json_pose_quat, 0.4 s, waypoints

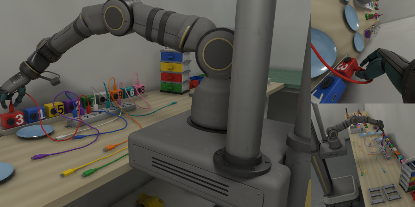R 681 206 92, 50 0 -87, 0 100 0, 9, tips 13 24 104, 13 54 105, 6 37 62. Base. Camera -210 556 326, 62 -74 -26, -77 -64 0
{"arm": {"position": [0.681, 0.206, 0.092], "rotation": [0.259, 0.002, 0.966, -0.001], "gripper": 0.009, "thumb": [0.013, 0.024, 0.104], "index": [0.013, 0.054, 0.105], "middle": [0.006, 0.037, 0.062]}, "base": [0.000, 0.000, 0.000]}

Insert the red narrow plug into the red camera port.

{"arm": {"position": [0.680, 0.204, 0.092], "rotation": [0.260, 0.004, 0.966, 0.003], "gripper": 0.003, "thumb": [0.012, 0.028, 0.104], "index": [0.013, 0.050, 0.105]}}
